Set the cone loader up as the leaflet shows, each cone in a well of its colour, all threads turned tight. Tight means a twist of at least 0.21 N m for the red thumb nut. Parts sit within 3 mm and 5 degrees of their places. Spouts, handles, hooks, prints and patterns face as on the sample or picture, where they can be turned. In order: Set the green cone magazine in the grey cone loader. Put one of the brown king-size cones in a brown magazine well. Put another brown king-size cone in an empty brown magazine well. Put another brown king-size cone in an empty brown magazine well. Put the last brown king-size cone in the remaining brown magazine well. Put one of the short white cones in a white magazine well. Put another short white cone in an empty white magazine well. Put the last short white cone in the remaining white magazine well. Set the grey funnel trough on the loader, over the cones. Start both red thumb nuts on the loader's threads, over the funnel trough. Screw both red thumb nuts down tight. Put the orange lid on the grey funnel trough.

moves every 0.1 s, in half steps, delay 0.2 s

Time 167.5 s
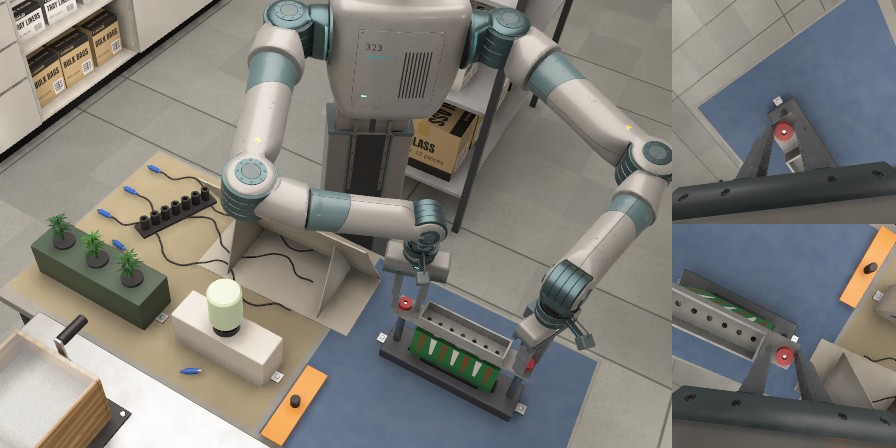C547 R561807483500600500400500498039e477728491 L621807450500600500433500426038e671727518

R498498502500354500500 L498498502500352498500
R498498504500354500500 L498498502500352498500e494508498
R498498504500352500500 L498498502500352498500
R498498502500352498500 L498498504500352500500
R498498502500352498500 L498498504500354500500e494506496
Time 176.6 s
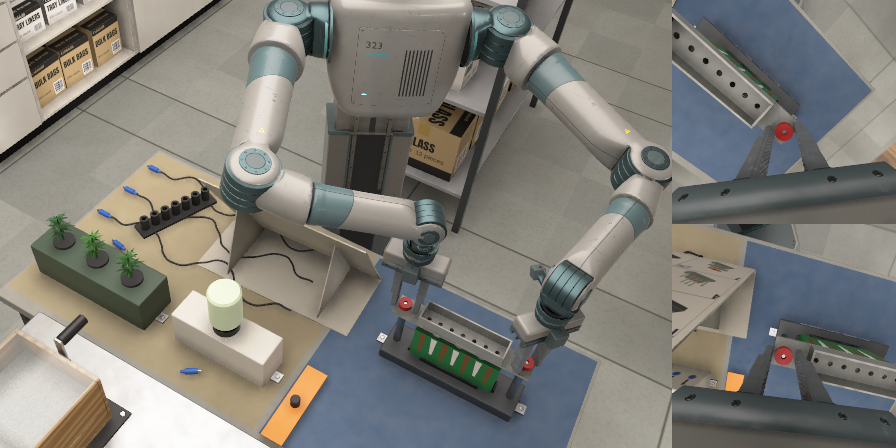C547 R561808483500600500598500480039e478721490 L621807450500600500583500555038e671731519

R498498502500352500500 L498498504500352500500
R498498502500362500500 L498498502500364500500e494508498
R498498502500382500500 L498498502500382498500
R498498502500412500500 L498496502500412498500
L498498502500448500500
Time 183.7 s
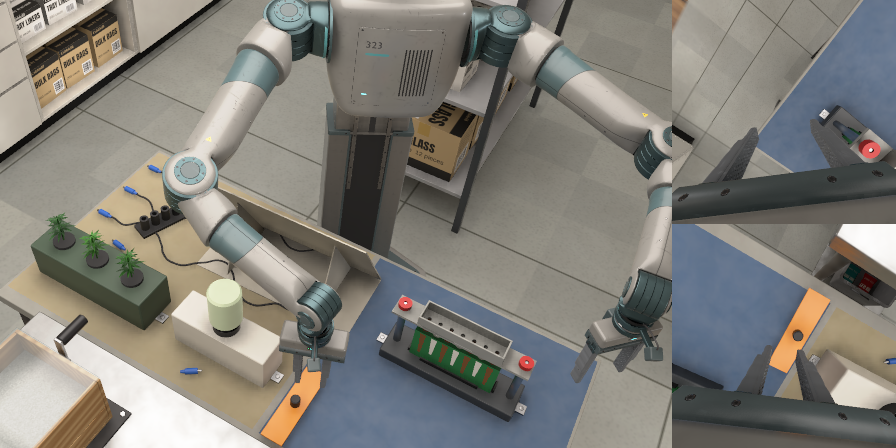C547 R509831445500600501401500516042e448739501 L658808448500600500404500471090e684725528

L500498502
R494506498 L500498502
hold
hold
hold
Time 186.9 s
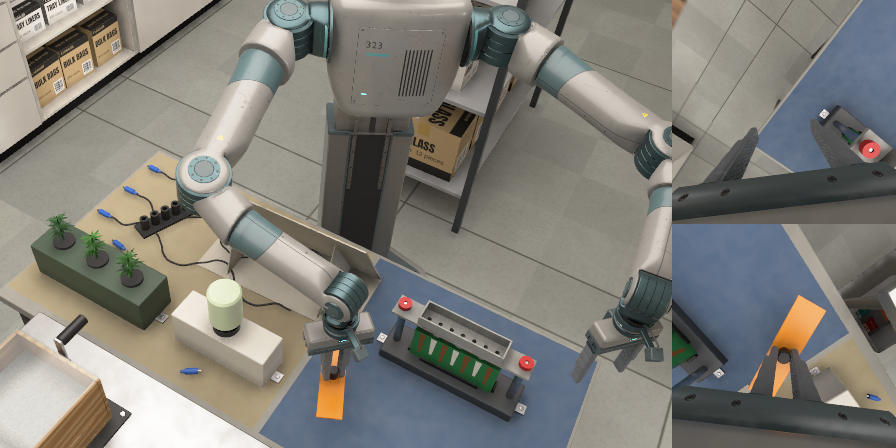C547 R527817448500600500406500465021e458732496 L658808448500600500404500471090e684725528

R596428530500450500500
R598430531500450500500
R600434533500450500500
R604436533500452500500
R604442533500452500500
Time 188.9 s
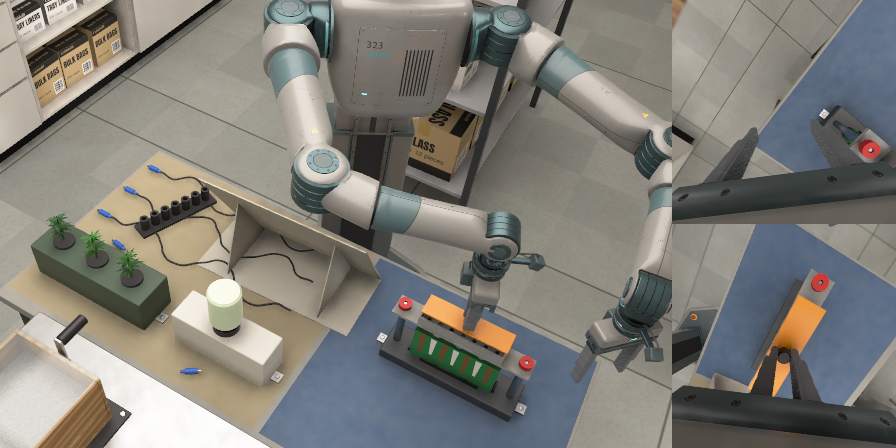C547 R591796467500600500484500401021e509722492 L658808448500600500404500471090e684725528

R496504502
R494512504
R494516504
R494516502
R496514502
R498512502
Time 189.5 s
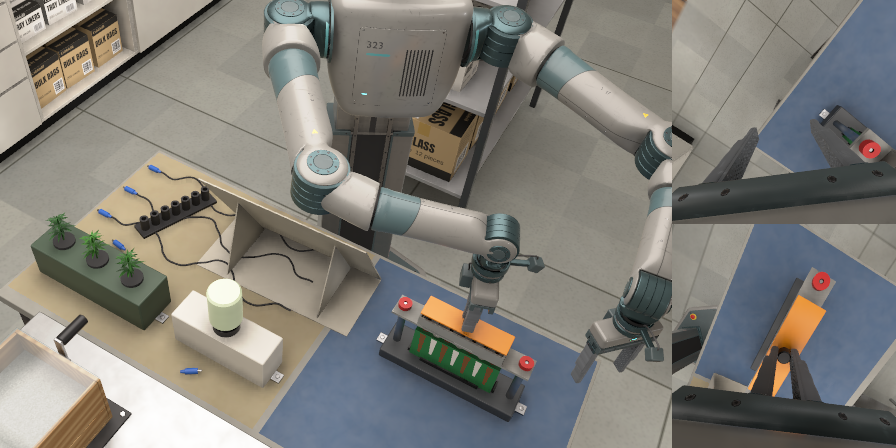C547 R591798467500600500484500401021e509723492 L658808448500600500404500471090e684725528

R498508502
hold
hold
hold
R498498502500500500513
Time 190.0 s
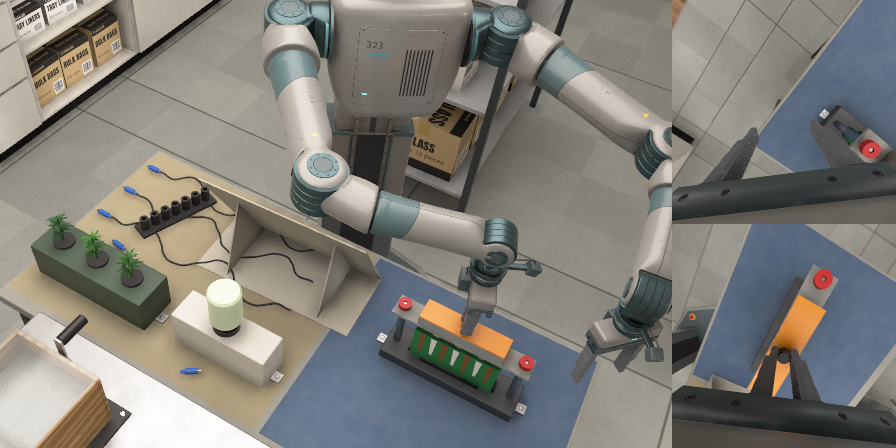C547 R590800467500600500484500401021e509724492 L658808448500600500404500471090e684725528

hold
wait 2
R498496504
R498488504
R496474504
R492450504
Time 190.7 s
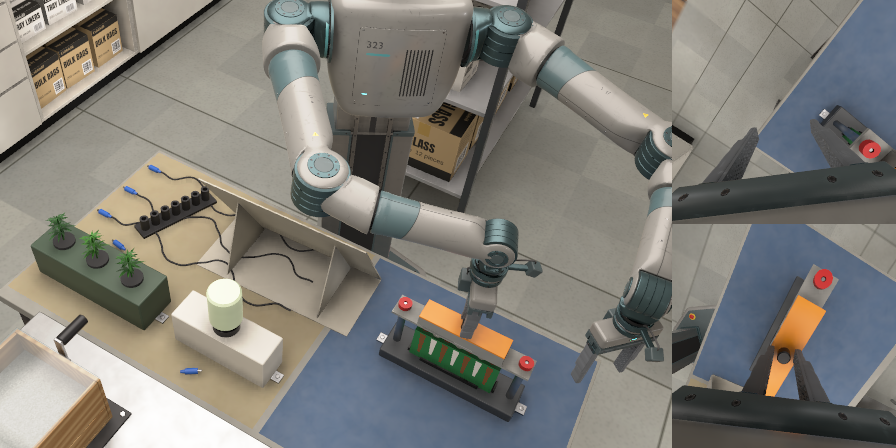C547 R591800467500600500484500401034e509724492 L658808448500600500404500471090e684725528

R482430506
R460420512
R436422520
R420432524
R416442526500500500540
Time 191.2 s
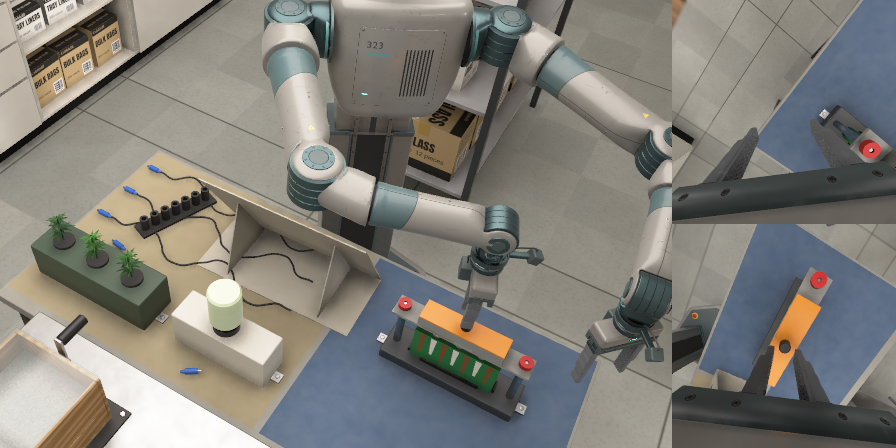C547 R587789468500600500484500401034e503717490 L658808448500600500404500471090e684725528

R432458522500500500540e438472496
R450470516502500502540
R472484510502498502516
R486492506
R494496504500500500500
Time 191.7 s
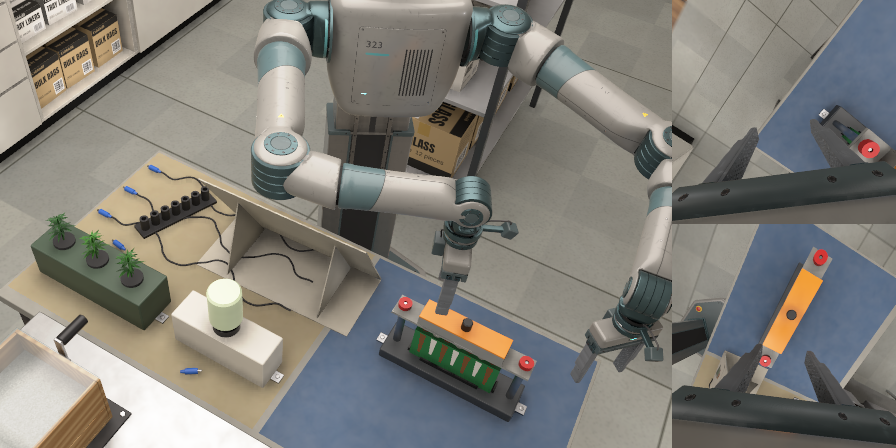C547 R574779472500600500484500401090e490711489 L658808448500600500404500471090e683725528

hold
R496498502
hold
hold
hold
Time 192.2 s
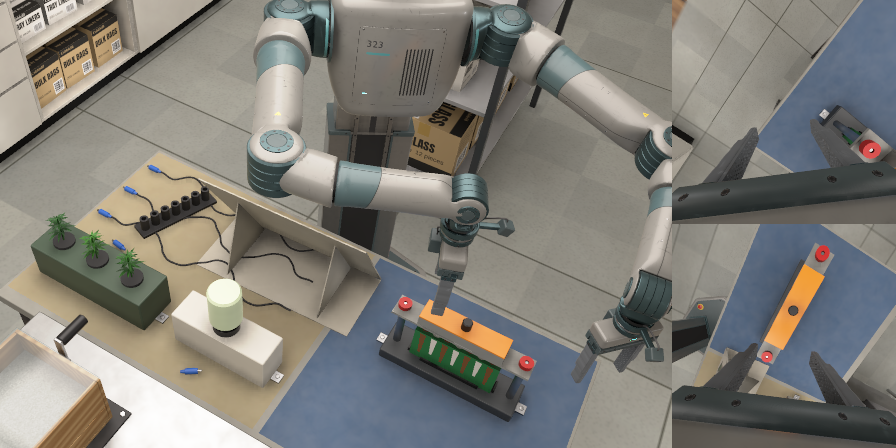C547 R573779472500600500484500401090e489711489 L658808448500600500404500471090e683725528

hold
hold
hold
hold
hold
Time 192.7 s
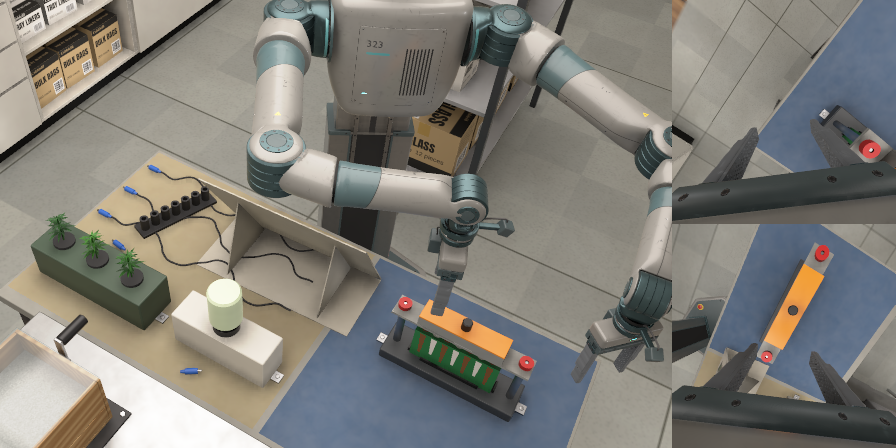C547 R573779472500600500484500401090e489711489 L658808448500600500404500471090e683725528

hold
hold
hold
hold
hold
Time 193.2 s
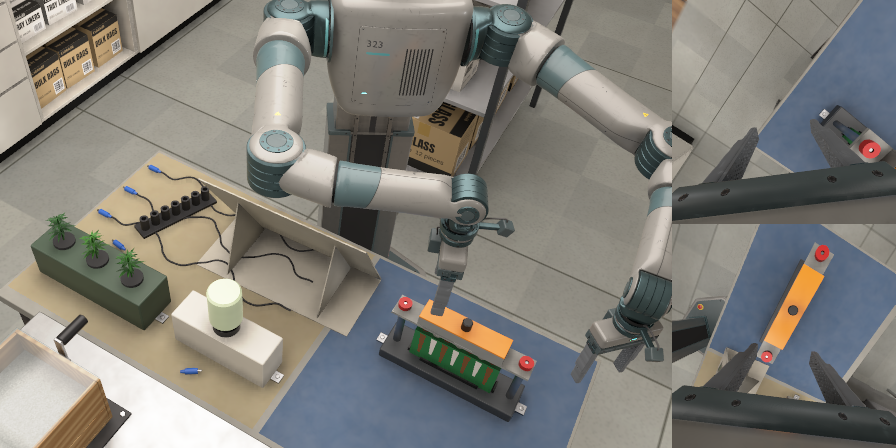C547 R573779472500600500484500401090e489711489 L658808448500600500404500471090e683725528

done
